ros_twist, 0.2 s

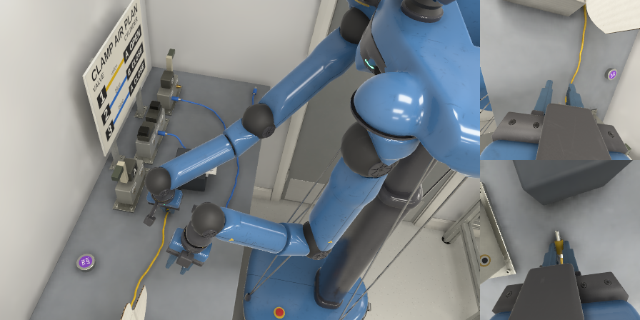R 538 103 15, 0 -26 -97, -100 3 -1, 15. L 447 334 124, 32 11 -94, 95 -9 31, 30. Base. Camera 295 773 1109, 4 -64 -77, -98 -16 8

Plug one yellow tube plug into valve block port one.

right_twist: {linear: {x: 0.000, y: 0.000, z: 0.000}, angular: {x: 0.00, y: 0.00, z: 0.00}}
right_gripper: {position: 0.000}
left_twist: {linear: {x: 0.000, y: 0.000, z: 0.000}, angular: {x: 0.00, y: 0.00, z: 0.00}}
left_gripper: {position: 0.030}
cmd_vel: {linear: {x: 0.000, y: 0.000}, angular: {z: 0.00}}
